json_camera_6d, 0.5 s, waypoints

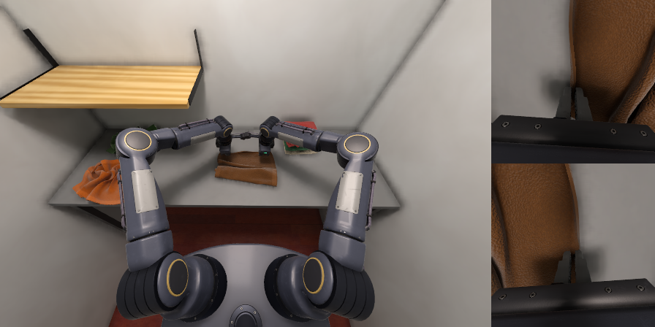R 81 -57 867, -9 41 91, 1 -91 41, 6. L -94 -58 868, 1 41 91, -1 91 -41, 6. Base. Head 0 52. Camera 1468, 0 -61 -79
{"right": {"position": [0.081, -0.057, 0.867], "rotation": [-0.996, -0.046, -0.079, 0.010, -0.912, 0.410], "gripper": 0.006}, "left": {"position": [-0.094, -0.058, 0.868], "rotation": [1.000, 0.008, -0.011, -0.011, 0.911, -0.411], "gripper": 0.006}, "base": [0.000, 0.000, 0.000], "head": [0.000, 0.908]}

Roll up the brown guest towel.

{"right": {"position": [0.081, -0.052, 0.867], "rotation": [-0.996, -0.038, -0.079, 0.008, -0.936, 0.353], "gripper": 0.000}, "left": {"position": [-0.095, -0.052, 0.868], "rotation": [1.000, 0.009, -0.011, -0.012, 0.933, -0.360], "gripper": 0.006}, "base": [0.000, 0.000, 0.000], "head": [0.002, 0.906]}
